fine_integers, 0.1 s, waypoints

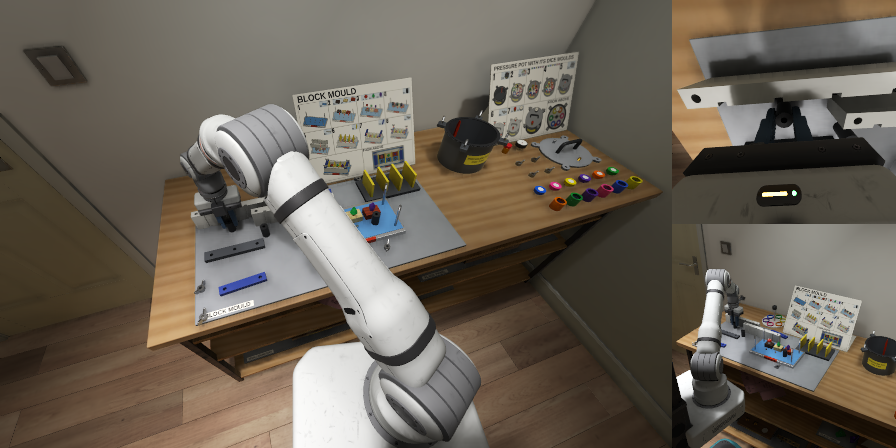R 551 411 45, -1 0 -100, 21 -98 0, 23. Base. Camera 0 143 678, 63 -6 -77, -10 -99 0
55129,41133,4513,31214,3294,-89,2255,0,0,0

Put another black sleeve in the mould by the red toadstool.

55029,40138,9513,31283,3305,-70,1734,60,0,4
